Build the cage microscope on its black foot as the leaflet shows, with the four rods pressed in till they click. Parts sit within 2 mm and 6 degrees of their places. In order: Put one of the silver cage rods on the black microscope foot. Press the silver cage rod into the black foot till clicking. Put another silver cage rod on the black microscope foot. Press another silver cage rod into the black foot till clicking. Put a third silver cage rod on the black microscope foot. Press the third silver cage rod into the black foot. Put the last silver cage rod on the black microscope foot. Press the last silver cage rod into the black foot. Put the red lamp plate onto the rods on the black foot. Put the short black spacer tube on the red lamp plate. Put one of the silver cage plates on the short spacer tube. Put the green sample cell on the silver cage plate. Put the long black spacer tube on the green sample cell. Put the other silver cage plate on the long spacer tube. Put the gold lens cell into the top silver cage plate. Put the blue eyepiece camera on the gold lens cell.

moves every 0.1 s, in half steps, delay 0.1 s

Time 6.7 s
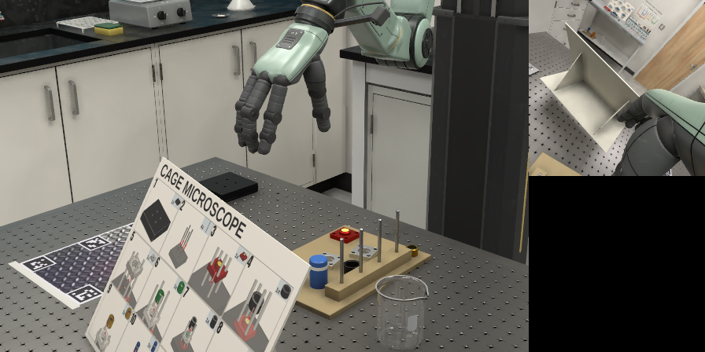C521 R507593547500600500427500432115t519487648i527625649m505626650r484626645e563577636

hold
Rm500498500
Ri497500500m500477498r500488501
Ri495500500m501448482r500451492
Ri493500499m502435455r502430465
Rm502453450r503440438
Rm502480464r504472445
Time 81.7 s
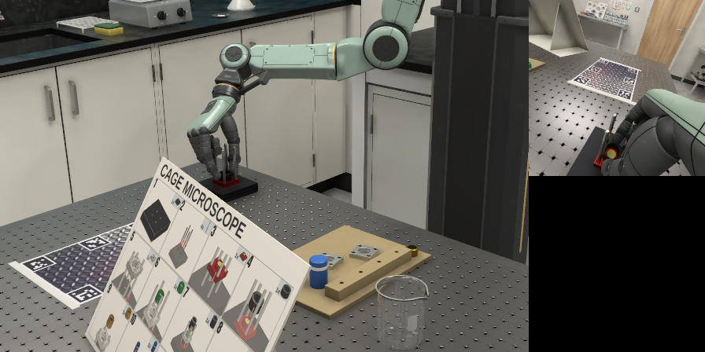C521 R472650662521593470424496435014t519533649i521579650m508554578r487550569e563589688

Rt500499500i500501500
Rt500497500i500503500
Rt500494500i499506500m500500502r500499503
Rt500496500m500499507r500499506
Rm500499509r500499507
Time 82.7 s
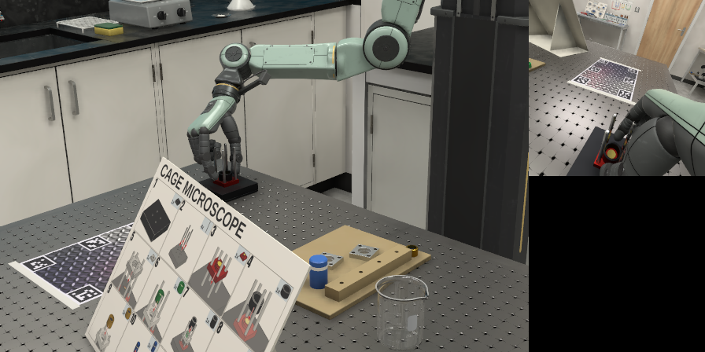C521 R472650662521593470424496435023t519527649i520586650m508552588r487548579e563589688

R501440501
R501422499
R503412492
R507412479500498497500
R518436449500494497500
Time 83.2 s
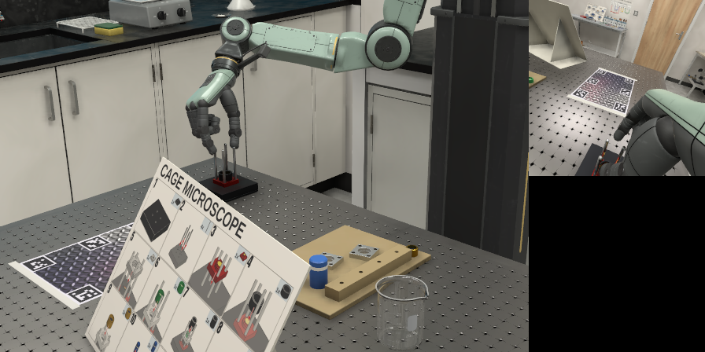C521 R472632662521593470424496435023t519527649i520586650m508552589r487548580e564589687

R528466420497492497500
R535496404497492497500
R535518401499492499500
R537530403499492499500
R538534404497494497500
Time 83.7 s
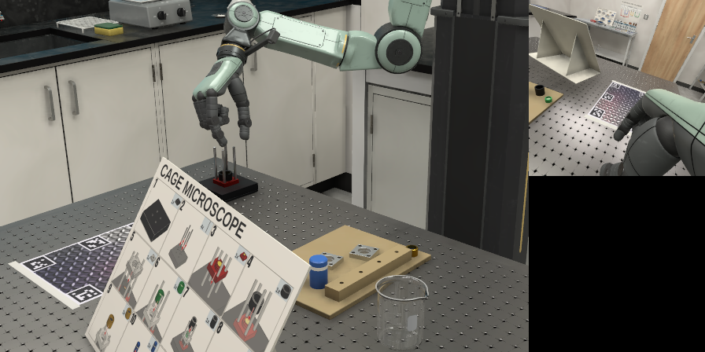C521 R480626638524593472429498430023t519527649i520586650m508552589r487548580e570590682

R539538406497494497500
R542540409497492500500
R544540410497492500500
R546540410497494500500
R549540410497494500500
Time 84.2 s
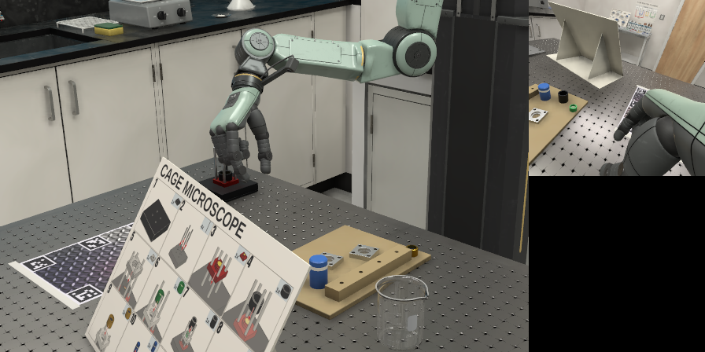C521 R491635615528592473434498425023t519527649i520586650m508552589r487548580e574591679

R551538412499494499500
R551536412497494497500
R553534412496494499500
R558530413497492500500
R558526416499492499500
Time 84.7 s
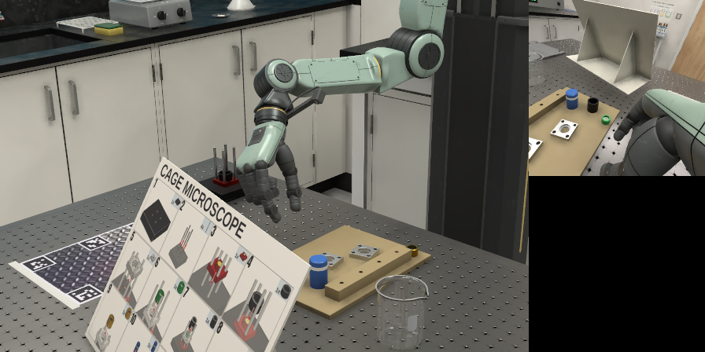C521 R505645591531591474439499421023t519527649i520586650m508552589r487548580e576591675

R555520419499494499500
R550514426497496500500
R539508442497496500500
R527504462
R514500480499498499500
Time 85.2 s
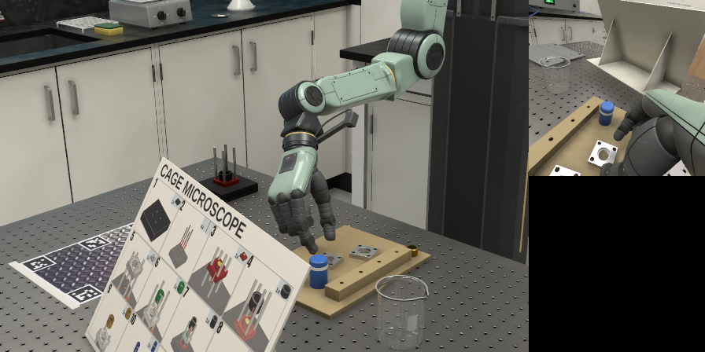C521 R519650570534591476444499417023t519527649i520586650m508552589r487548580e576591670

hold
hold
R500502500
Rt500502500i500496500
R500508500i500496499
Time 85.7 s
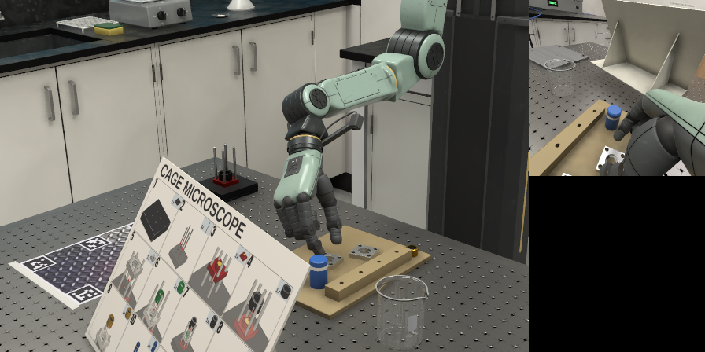C521 R521650568534591476444499417023t519527649i520586650m508552589r487548580e576590669

R500514500t501506499i501493499m500500498r500500498
R500518500t500503500i500498500m500501500r499500500
R500518500499500501500i500497500
R500512500t499499500i499501500m500500502r500500501
R500506500m500500501
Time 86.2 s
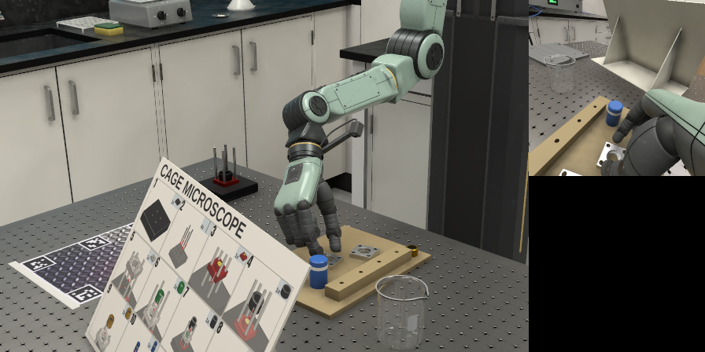C521 R521654568534591475444498417016t520531649i520581650m508553589r486548579e575590669

hold
Rt500501500
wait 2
Rt500502500i500497500
Rt500504500i501496500
Rt500504500i501496500
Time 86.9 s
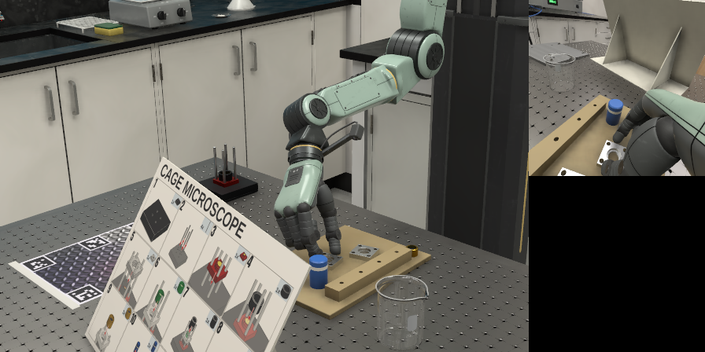C521 R521655568534591475444498417015t520532648i520580650m508552590r487548579e575590669

Rt500504500i501495500
Rt500504500i500496500
Ri499500500
Rt499504500
Rt499504500
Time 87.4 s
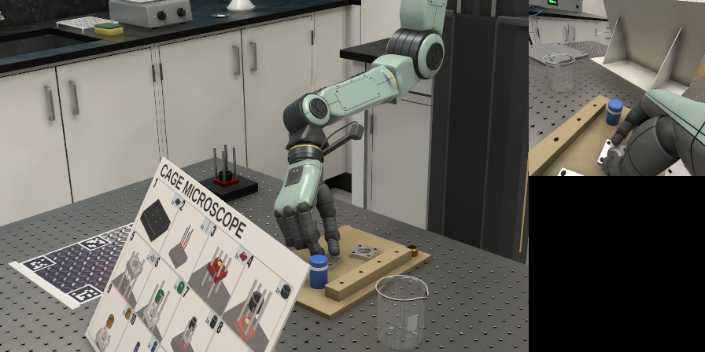C521 R521655568534591475444498417008t520537649i520577650m508553590r487548579e575590669

Rt499504500
Rt499505500
Rt499502499i500497499
Rt500505498i501493498m500500497r500500498
R500500500i501492498m500499496r500500496
R500496500t500506498m500500496
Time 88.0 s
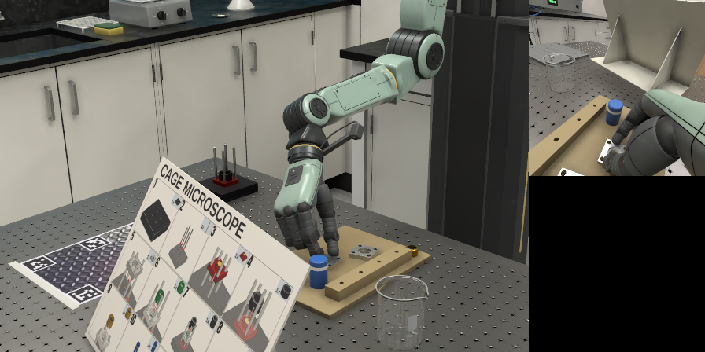C521 R521655568534591475444498417007t520539649i520578650m508553589r487548579e575590669

R496486510500502500500t500505499i501494499m500500496r500500496
R486474528t500504499i501496499m500500496r500500497
R474466551500504500500m500500496r500501497
R464466572500506500500m500500498
R458468583500506500500i500496499
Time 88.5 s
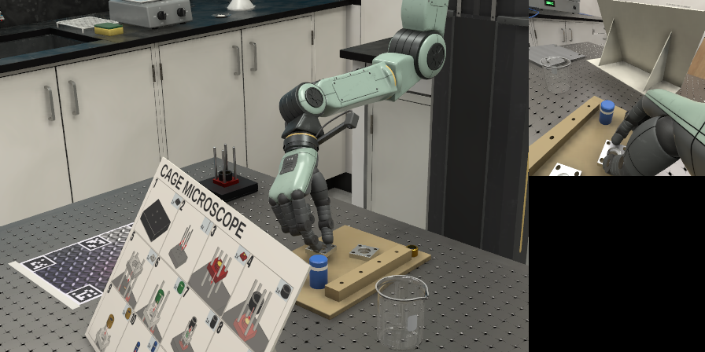C521 R518650574533591474443498418007t520539649i521577650m508553582r487549573e577591672

R457470587501506499500t500505499
R455472586501506499500t500506499i500495499m500500499
R455476586501506499500i501494499r500501499
R454476587500506500500t500507498m500500498r500501498
R454476587500506500500i501493498m500501498
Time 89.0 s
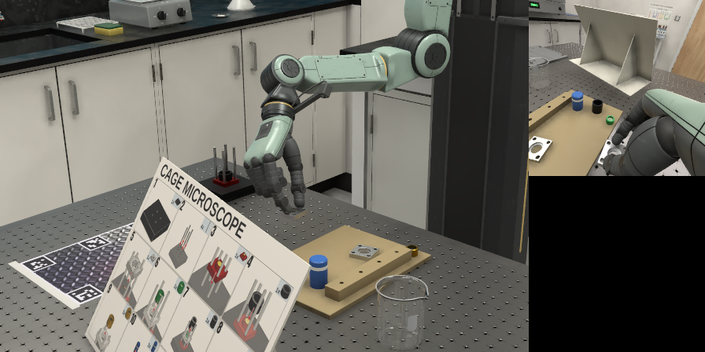C521 R506641597532591472437498422007t520539649i521577650m508553581r487550572e580592678

R454476587501508499500m500501498r500500498
R454476587503508500500
R452478589503506500500
R452478589501506499500
R454480590501506499500
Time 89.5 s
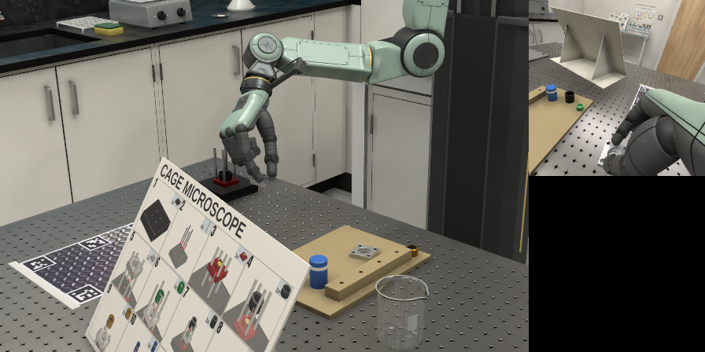C521 R493635621529591469432497427007t519539649i521577650m508554579r487550570e578592681

R454482590503506500500
R452482589501506501500
R455484589500506500500
R454486587501506499500
R455490583503506500500
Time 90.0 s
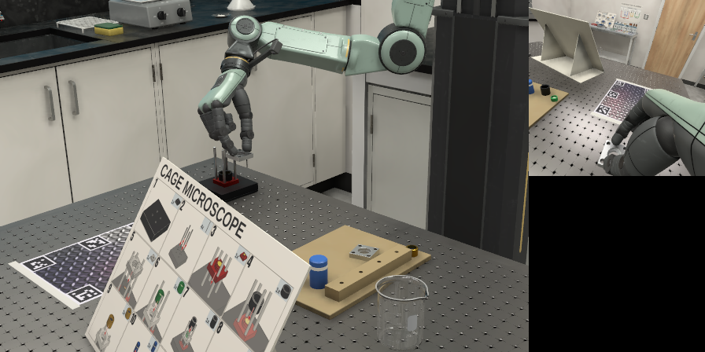C521 R480630646527590467427497431007t519539649i521577650m508554579r487550569e569590684

R465494567503506500500
R477502545
R487506524t501506499i501495499m500500499
Rt501505499
R499500501500502500500t501504499i500496499m500499501r500500502
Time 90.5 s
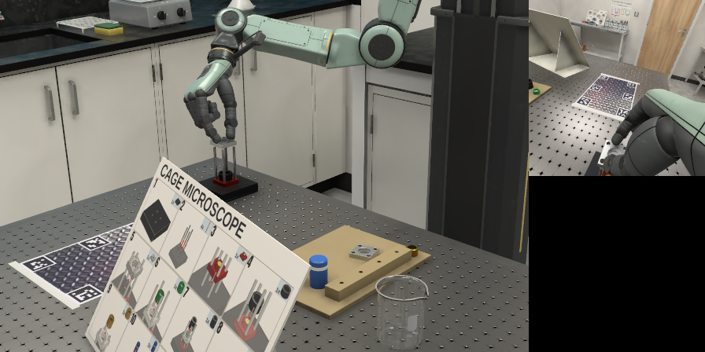C521 R472629662527590467425498434007t519539649i521577650m508554579r487550569e561588688

Rm500499503
R500500500501500501500r500500503
R501500501501502499500m500500502
R503502503497506494500
R503504503497506494500
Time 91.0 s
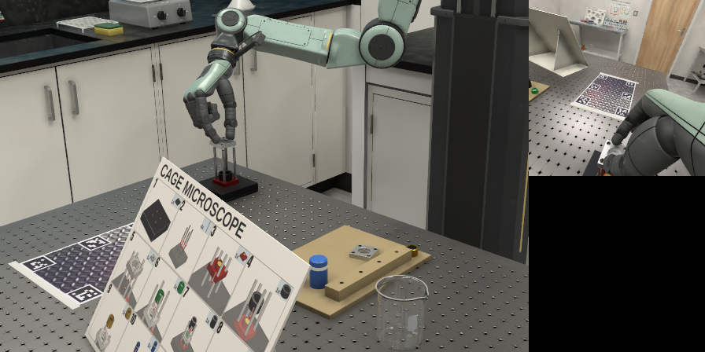C521 R472629662526591467424498435007t519539649i521577650m508553581r487550572e561588688

R501506501499504496500
R500508500
R500510500
R500508500
hold
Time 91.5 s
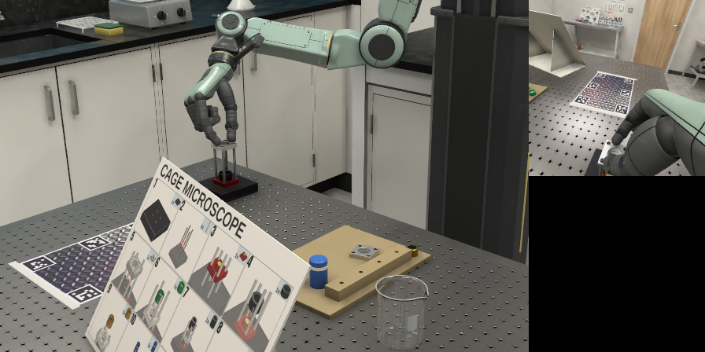C521 R472631662528589464422500438007t520539649i521577650m508553581r487550573e561588689

hold
hold
R500504500500498500500
R500510500
R499520499500498500500
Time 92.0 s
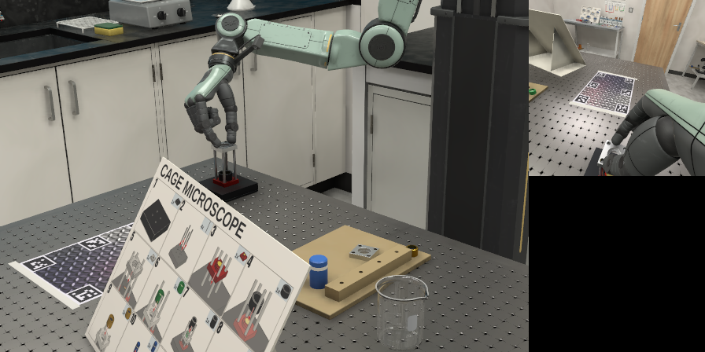C521 R472632662528589465422500437007t520539649i521577650m508553581r487550573e561588689

R499532499501496501500
R501540499
R501544499
R500538500
R500526500
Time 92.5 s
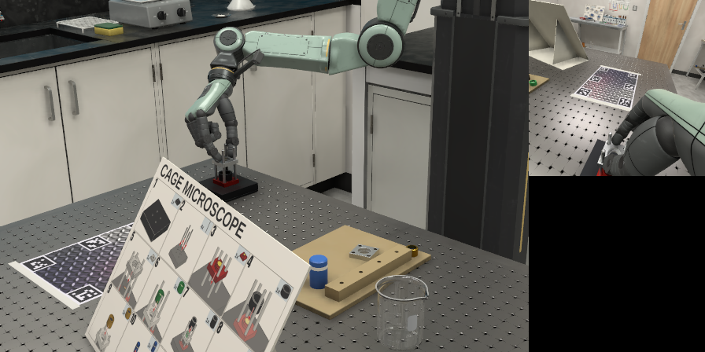C521 R472641662529589466424500436007t520538649i521577650m508553581r487550573e560588689

R500514500
R500506500
R500502500
hold
hold
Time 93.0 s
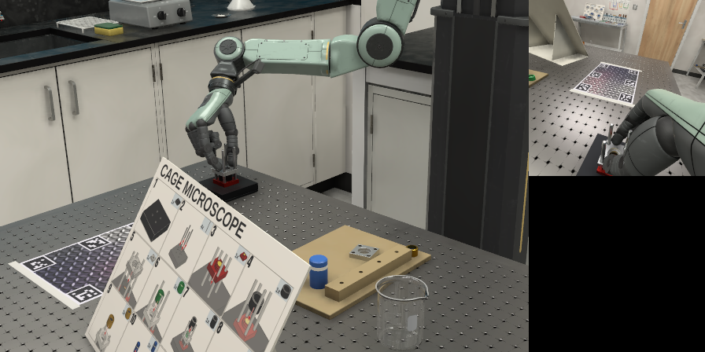C521 R472645662529589466423500436007t520538649i521577650m508553581r487550573e560588689

Rt500503499i500497499m500500502r500499501
Rt500500499i500499500m500499504r500499503
Rt500495500i500502500m500500506r500499506
Rt500494500i500503500m500500506r500499506
Rm500500503
Rm500500503
R500492500
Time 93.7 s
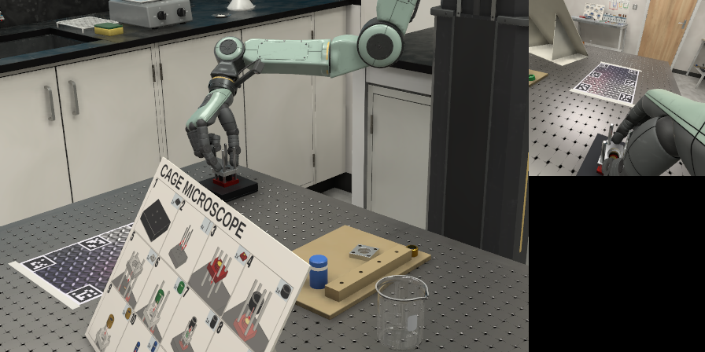C521 R472645662529589466423500436013t519533649i521580650m508552588r487548579e560588689

R500476500
R500452500
R501428499
R503410492
R506404477
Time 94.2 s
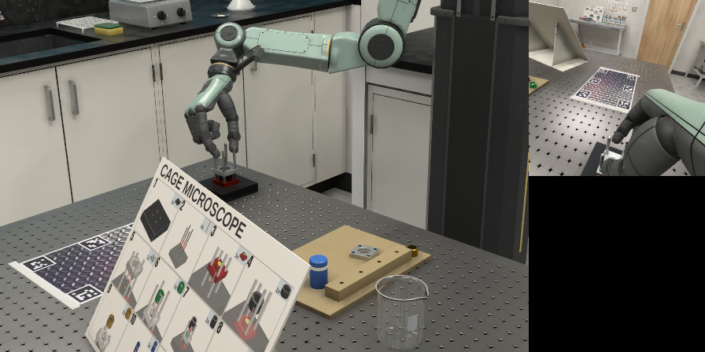C521 R472635662528590466423500436014t519532649i521580650m508552590r487548580e561588689

R512422452
R519456422500500500500
R524492404501498501500
R525518400
R525534400500500503500
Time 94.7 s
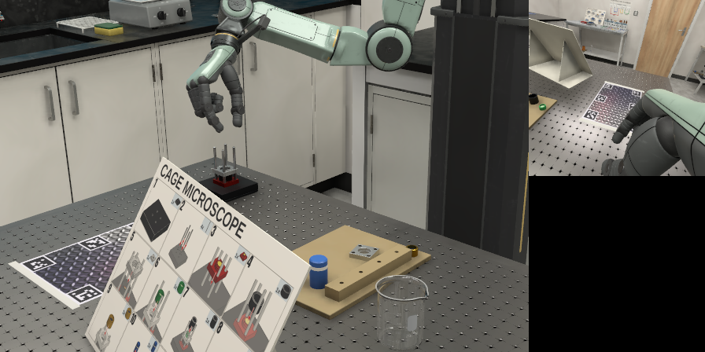C521 R476619646527590467424500436014t519532649i521580650m508552590r487548580e564589684

R525544403
R524548407500500503500
R524552407
R522552406501500504500
R522552406
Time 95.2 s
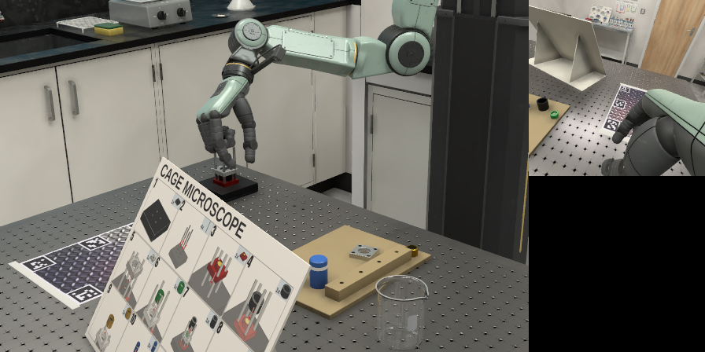C521 R483631620527591469424500435014t519532649i521580650m508552590r487548580e571591679

R525550406500502503500
R525548406501502504500
R524544404
R524540401500500503500
R524534401501500504500
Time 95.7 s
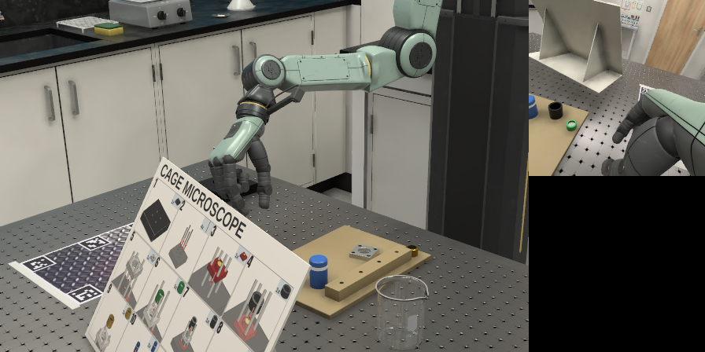C521 R490644593524592471424500435014t519532649i521580650m508552590r487548580e572590673

R522526406
R518516421500500503500
R515508444500500503500
R509502466
hold
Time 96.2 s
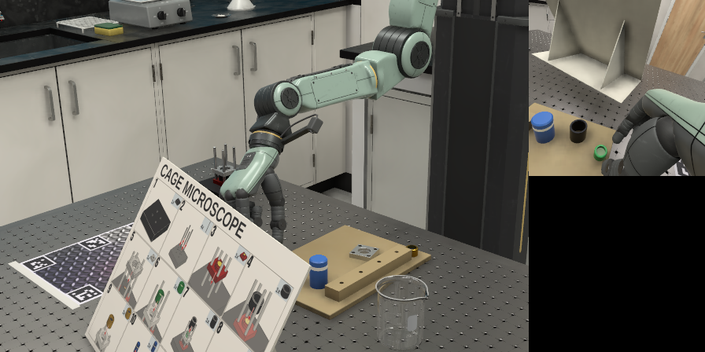C521 R495650570523593472424499435014t519532649i521580650m508552590r487548580e568588664

hold
R500500500
hold
R501504499t500497500i499502500
R503510494
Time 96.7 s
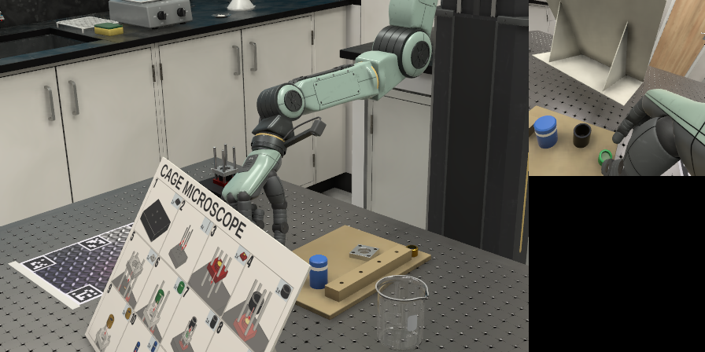C521 R496650569522593472424498435014t519532649i521580650m508552590r487548580e567588664

R506516492
R504522493i500501500
R504520496
R501512499
hold
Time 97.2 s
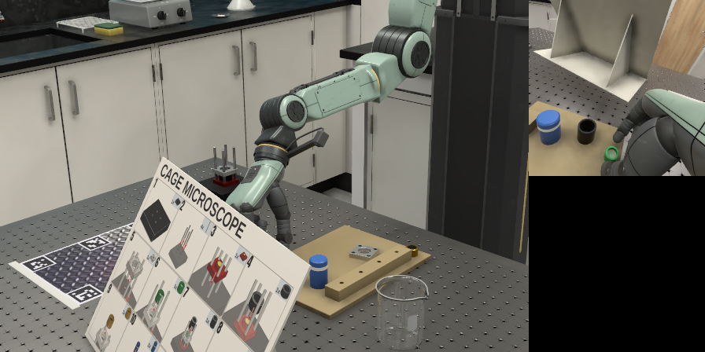C521 R497655567522593472424498435018t519530649i520582650m508552590r487548580e567588663

hold
hold
Rt500504500i500497500
Rt500505500i500495500
Rt500505500
Rt500504500i500495500
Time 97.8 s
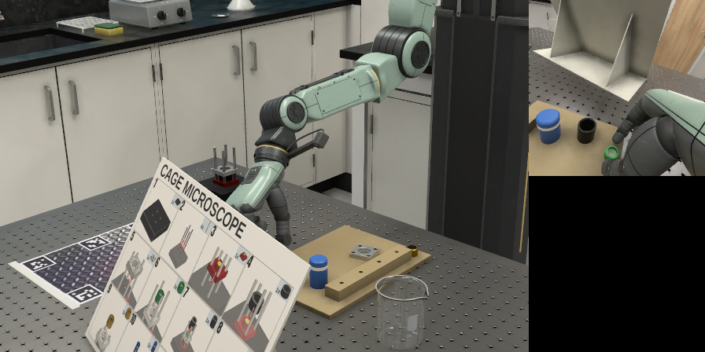C521 R497655567522593472424498435012t519534649i520578650m508552590r487548580e567588663

Rt500504500i501495500
Rt500504500i501495500
Rt500501500i500497500
Rt500503499i500496499m500500499r500500499
Rt500504498i500495498m500500496r500500496
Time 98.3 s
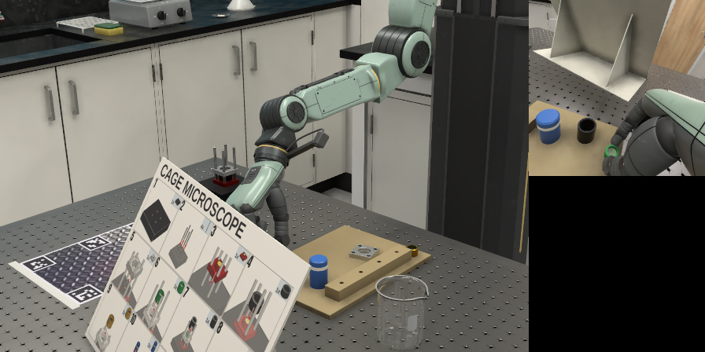C521 R497655567522593472424498435008t519536649i521575651m508552590r487548580e567588663

Rt501507498i501494498
R500498500m500500496r500500496
R500494500m500500496r500500497
R497484511t501506499m500500496r500500497
R491472534
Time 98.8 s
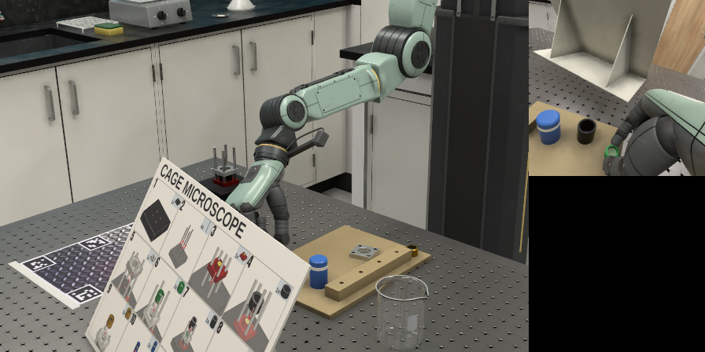C521 R497654567522593472424498435007t520537648i521574650m508552584r487549574e567588663

R485464559m500500497r500501498
R481464580
R475466592
R476470596
R476472596
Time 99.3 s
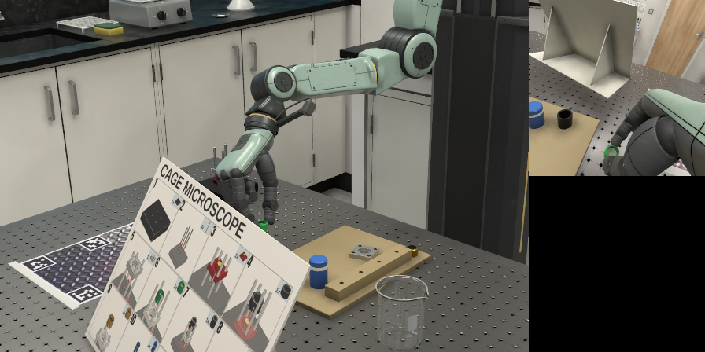C521 R491645587522593471424498435007t520537649i521574650m508553580r487550572e572590671

R473472596
R473474599
R473474599
R473476599
R473478599
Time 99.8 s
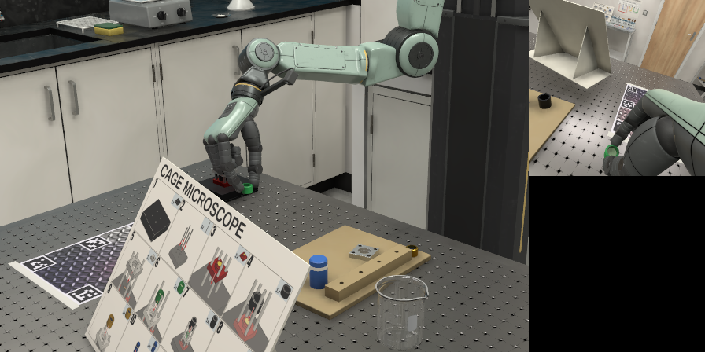C521 R484637614522593471424497435007t520537649i521574650m508553580r487550572e574591678

R473478599
R473478599
R473478599
R473480599
R475484597
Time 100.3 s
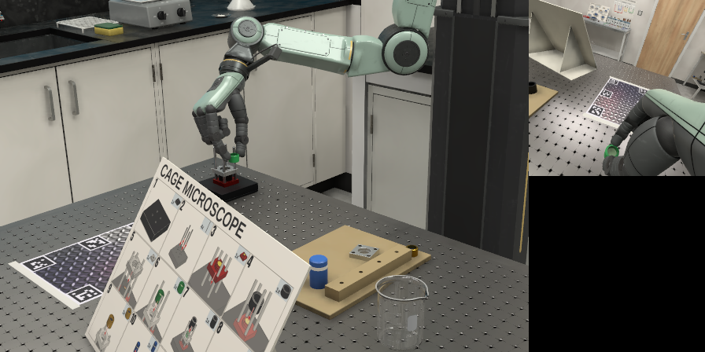C521 R477631642522593471424497435007t520537649i521574650m508553580r487550572e571591682

R475490594
R478496578
R484504552
R493506527
hold
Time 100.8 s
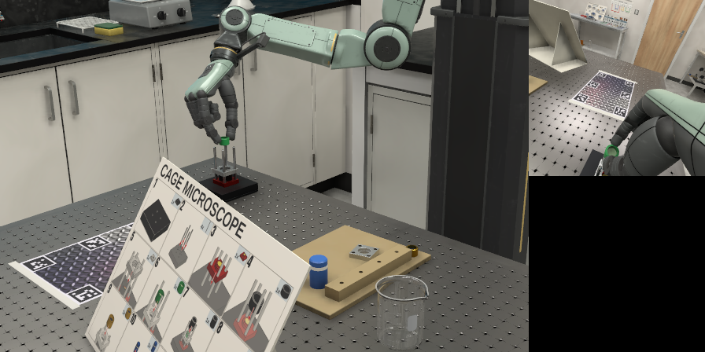C521 R472630662522593471424498435007t520537649i521574650m508553580r487550572e563589687

R499500501
hold
hold
hold
R500504500
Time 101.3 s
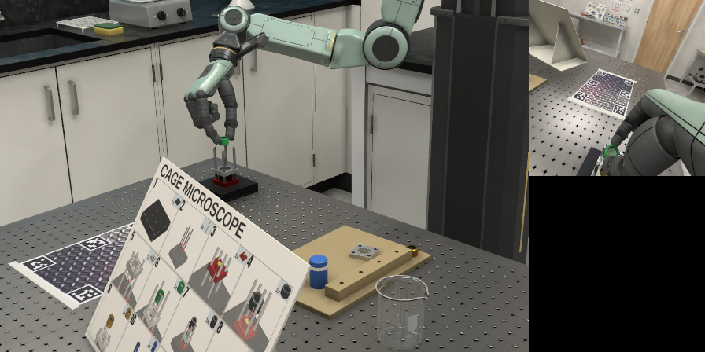C521 R471630662522593472424498435007t520537649i521574650m508553580r487550572e563589688

R500518500
R501532501
R501544501
R499552501
R500546500
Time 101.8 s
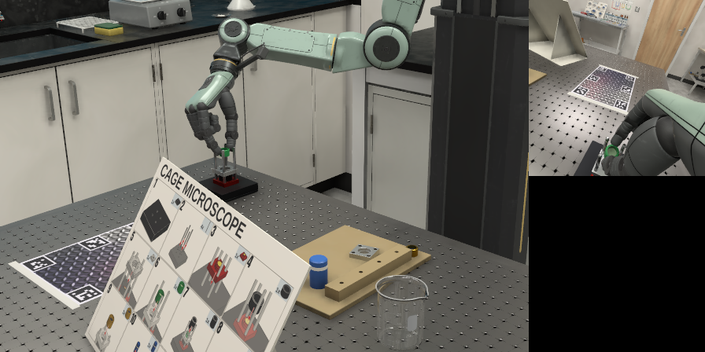C521 R472638663523593472424499435007t520537649i521574650m508553580r487550572e563589688

R500532500
R500518500
R500508500
hold
hold
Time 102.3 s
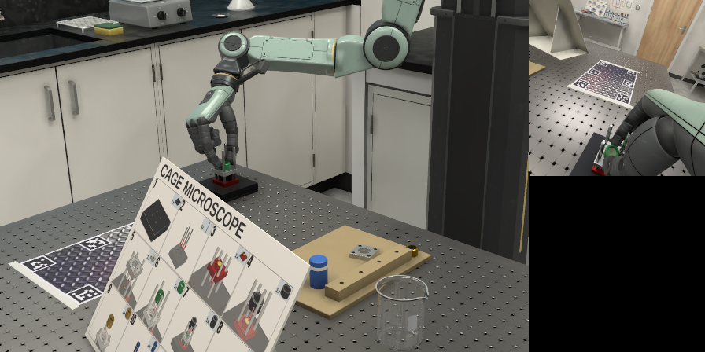C521 R471645663522593472424498435007t520537649i521574650m508553580r487550572e563589688

hold
Rt500503500i500498500
Rt500501500i500500501
Rt500499500i500501500
hold
Rt500499500i500501499
Rt500499500
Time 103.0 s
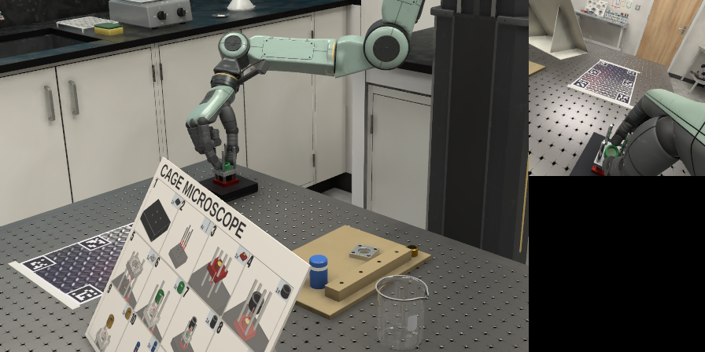C521 R471645663522593472424498435009t520535649i521575650m508552580r487550572e563589688

Rt500496500i499503500
Rt500497500i499503500m500500501
Ri499503500m500499504r500499504
Ri500502500m500498505r500499506
Rm500498504r500499506
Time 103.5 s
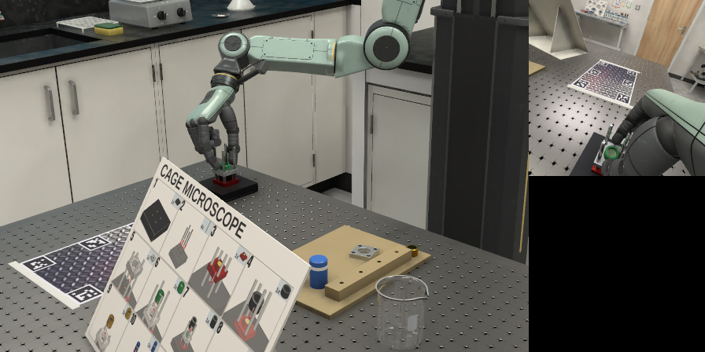C521 R471645663522593472424498435014t519532649i520578650m508552582r487549573e563589688

Ri500501500m500500503r500500504
R500492500m500500503
R500478500
R500458500m499501502
R501434499
